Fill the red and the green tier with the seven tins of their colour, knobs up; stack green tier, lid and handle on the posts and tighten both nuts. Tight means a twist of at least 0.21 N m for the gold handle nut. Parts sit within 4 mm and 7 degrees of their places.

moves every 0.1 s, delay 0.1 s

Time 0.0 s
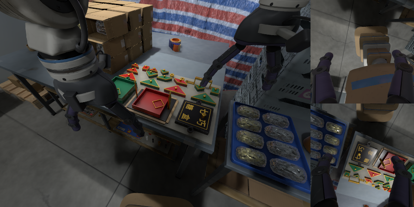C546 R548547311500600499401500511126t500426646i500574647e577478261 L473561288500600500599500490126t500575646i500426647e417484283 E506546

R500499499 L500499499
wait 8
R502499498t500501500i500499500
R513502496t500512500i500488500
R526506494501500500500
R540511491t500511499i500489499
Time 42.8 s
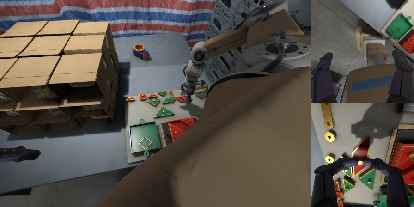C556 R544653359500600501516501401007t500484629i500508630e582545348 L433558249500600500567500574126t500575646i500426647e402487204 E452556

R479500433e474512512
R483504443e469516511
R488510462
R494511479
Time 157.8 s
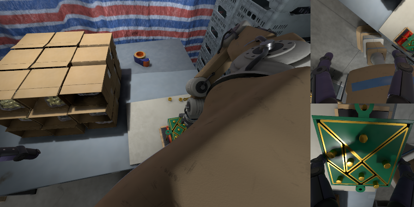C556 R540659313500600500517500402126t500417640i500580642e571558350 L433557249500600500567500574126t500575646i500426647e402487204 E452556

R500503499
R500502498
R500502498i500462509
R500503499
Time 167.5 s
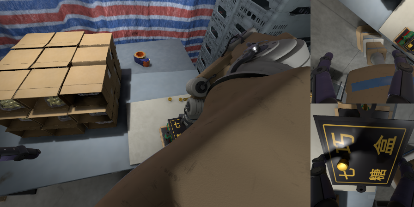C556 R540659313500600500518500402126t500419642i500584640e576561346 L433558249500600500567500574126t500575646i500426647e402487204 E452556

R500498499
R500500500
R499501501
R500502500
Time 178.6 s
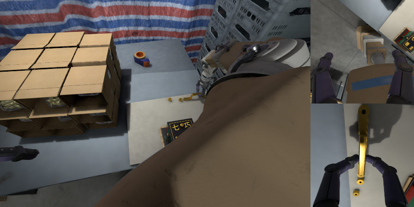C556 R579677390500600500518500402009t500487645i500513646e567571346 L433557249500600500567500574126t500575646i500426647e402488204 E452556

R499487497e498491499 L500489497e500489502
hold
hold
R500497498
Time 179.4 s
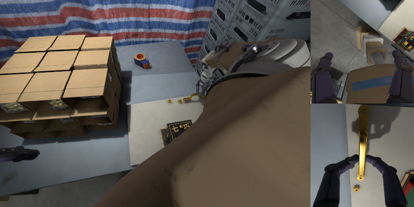C556 R578678390500600500518500402009t500487645i500513646e567570346 L433557249500600500567500574126t500575646i500426647e402487204 E452556

R500454496
R499445494
R495448487
R491461478
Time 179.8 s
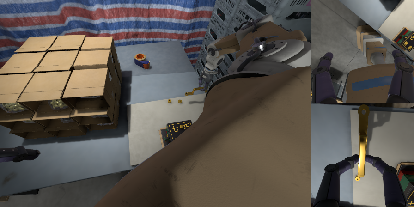C556 R578662389500600501517501402009t500487645i500513646e580553347 L433557249500600500567500574126t500575646i500426647e402487204 E452556

R485475467
R478487456
R473495446
R470498439
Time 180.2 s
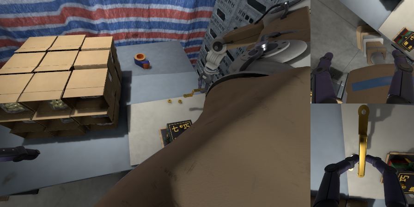C556 R570651375501600501518501402009t500487645i500513646e590541342 L433558249500600500567500574126t500575646i500426647e402487204 E452556

R469498435
R469498436499500501500
R468499436
R468499434
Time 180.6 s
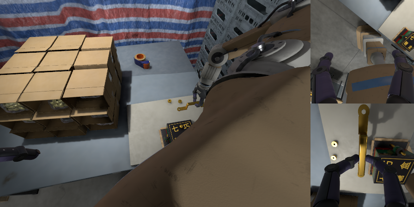C556 R559650352501600501518501402009t500487645i500513646e593538340 L433558249500600500567500574126t500575646i500426647e402487204 E452556

R469499436
R469499435
R473499445e466535516
R479500459
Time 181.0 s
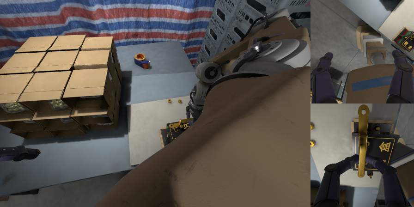C556 R544651322500600500518500402009t500487645i500513646e586548344 L433558249500600500567500574126t500575646i500426647e402487204 E452556

R487501476
R495500487
R500499496
hold
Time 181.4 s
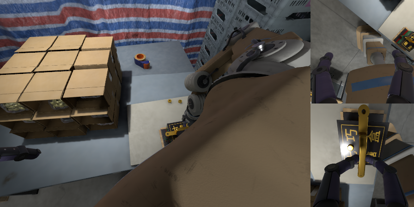C556 R540651313500600500518500402009t500487645i500513646e576558348 L433558249500600500567500574126t500575646i500426647e402487204 E452556

hold
hold
hold
R500500499
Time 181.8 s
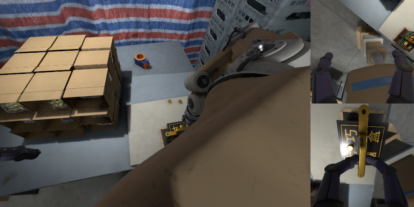C556 R540651313500600500518500402009t500487645i500513646e575558348 L433558249500600500567500574126t500575646i500426647e402487204 E452556

R500500500
hold
hold
hold
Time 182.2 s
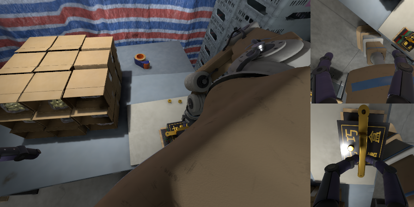C556 R540652314500600500518500402009t500487645i500513646e575558348 L433558249500600500567500574126t500575646i500426647e402487204 E452556

R500499498
R500501498498501500500
R500502499
R500503499
R500504499
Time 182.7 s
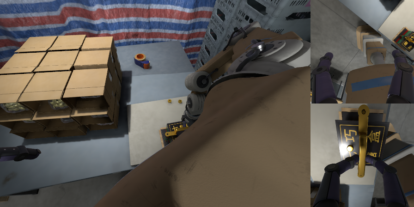C556 R539653314500600498517498401009t500487645i500513646e576558348 L433558249500600500567500574126t500575646i500426647e402487204 E452556

R500504498
R500503498
R500504499500500500500
R500504499
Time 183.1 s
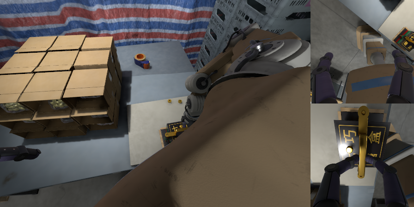C556 R539655313500600498517498401009t500487645i500513646e576559348 L433558249500600500567500574126t500575646i500426647e402487204 E452556

R500504499
R500504499
R500504498
R500503498
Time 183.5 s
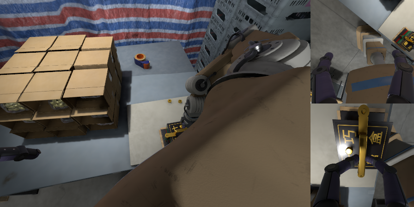C556 R539658314500600498517498401009t500487645i500513646e576560347 L433558249500600500567500574126t500575646i500426647e402487204 E452556

R500503499 L500499498
R500502499
hold
hold
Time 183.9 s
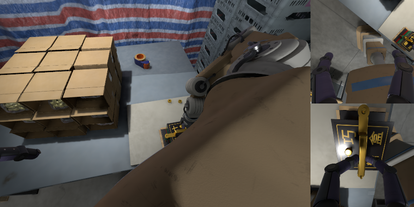C556 R539659314500600498517498401009t500487645i500513646e576561347 L433558249500600500567500574126t500575646i500426647e402487205 E452556

R500498499
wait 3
R500499498t500514494i500478489
Rt500503499i500496499
Rt500498500i500502500
Rt500496500i500504500
Rt500492500i500508500
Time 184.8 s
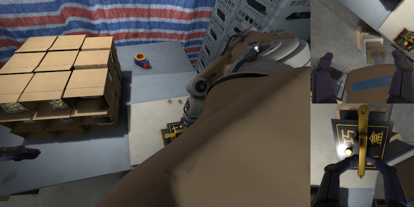C556 R539659313500600498517498401012t500485646i500514647e576561347 L433558249500600500567500574126t500575646i500426647e402487204 E452556

Rt500490500i500510500
Rt500494500i500507500
Rt500498500i500503500
R500495500t500495500i500506500
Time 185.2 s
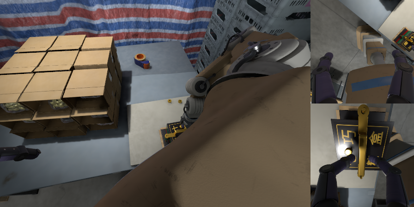C556 R539659313500600498517498401030t500476646i500523647e576561347 L433558249500600500567500574126t500575646i500426647e402487204 E452556

R500485502502500500500
R499480511
R495484529501501500500t500498500
R492490547
